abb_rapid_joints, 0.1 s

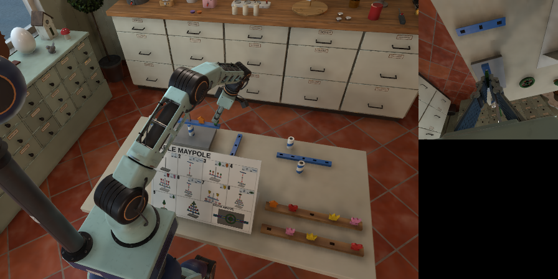R joints 20 58 6 63 20 67 65, 644 -74 161, 1 40 -92, -100 0 0, 7. Torso joints 372. Base. Camera -293 -397 1065, 64 25 -72, 29 -95 -8
MoveAbsJ [19.9,58.0,5.8,63.2,19.5,66.9,64.5], vmax, fine, tool0;
g_MoveTo 6.9;
Set_torso [371.6];
Set_base [0.0,0.0,0.0];

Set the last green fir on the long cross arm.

MoveAbsJ [19.9,58.8,5.8,63.3,19.6,66.1,64.2], vmax, fine, tool0;
g_MoveTo 0.1;
Set_base [0.0,-0.3,0.0];
